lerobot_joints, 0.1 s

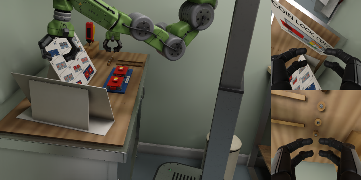R joints 3 25 44 39 123 129 105, 643 -270 62, 7 -19 -98, 92 39 0, 13, tips 18 -15 131, 18 15 131, -18 14 131, -18 -14 131. L joints 39 39 70 14 118 151 -61, 522 558 265, 11 9 -99, 75 65 14, 45, tips 18 31 131, 18 -30 131, -18 -30 131, -18 29 130. Torso joints 742. Base. Camera -54 1448 621, 26 -87 -41, -95 -32 6
{"right_j1.pos": 2.8, "right_j2.pos": 24.6, "right_j3.pos": 44.5, "right_j4.pos": 39.2, "right_j5.pos": 122.8, "right_j6.pos": 129.3, "right_j7.pos": 104.7, "right_grip.pos": 10, "right_thumb_x.pos": 18.4, "right_thumb_y.pos": -14.6, "right_thumb_z.pos": 130.9, "right_index_x.pos": 18.4, "right_index_y.pos": 14.6, "right_index_z.pos": 130.5, "right_middle_x.pos": -18.4, "right_middle_y.pos": 14.4, "right_middle_z.pos": 130.7, "right_ring_x.pos": -18.4, "right_ring_y.pos": -14.0, "right_ring_z.pos": 130.6, "left_j1.pos": 39.4, "left_j2.pos": 38.9, "left_j3.pos": 69.5, "left_j4.pos": 13.5, "left_j5.pos": 117.8, "left_j6.pos": 150.6, "left_j7.pos": -60.6, "left_grip.pos": 36, "left_thumb_x.pos": 18.4, "left_thumb_y.pos": 30.6, "left_thumb_z.pos": 131.1, "left_index_x.pos": 18.4, "left_index_y.pos": -30.2, "left_index_z.pos": 130.6, "left_middle_x.pos": -18.4, "left_middle_y.pos": -29.6, "left_middle_z.pos": 130.7, "left_ring_x.pos": -18.4, "left_ring_y.pos": 29.5, "left_ring_z.pos": 130.4, "t1.pos": 742.3, "forward.pos": 0.0, "left.pos": 0.0, "turn_left.pos": 0.0}

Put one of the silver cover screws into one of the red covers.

{"right_j1.pos": 3.3, "right_j2.pos": 25.2, "right_j3.pos": 43.1, "right_j4.pos": 39.4, "right_j5.pos": 123.7, "right_j6.pos": 127.5, "right_j7.pos": 105.1, "right_grip.pos": 11, "right_thumb_x.pos": 18.4, "right_thumb_y.pos": -14.8, "right_thumb_z.pos": 131.0, "right_index_x.pos": 18.4, "right_index_y.pos": 14.8, "right_index_z.pos": 130.9, "right_middle_x.pos": -18.4, "right_middle_y.pos": 14.7, "right_middle_z.pos": 130.8, "right_ring_x.pos": -18.4, "right_ring_y.pos": -14.4, "right_ring_z.pos": 131.0, "left_j1.pos": 39.5, "left_j2.pos": 38.9, "left_j3.pos": 69.6, "left_j4.pos": 13.5, "left_j5.pos": 117.8, "left_j6.pos": 150.6, "left_j7.pos": -60.7, "left_grip.pos": 35, "left_thumb_x.pos": 18.4, "left_thumb_y.pos": 30.0, "left_thumb_z.pos": 131.1, "left_index_x.pos": 18.4, "left_index_y.pos": -30.0, "left_index_z.pos": 130.6, "left_middle_x.pos": -18.4, "left_middle_y.pos": -29.1, "left_middle_z.pos": 129.9, "left_ring_x.pos": -18.4, "left_ring_y.pos": 29.1, "left_ring_z.pos": 130.4, "t1.pos": 742.3, "forward.pos": -0.1, "left.pos": -0.1, "turn_left.pos": 0.0}
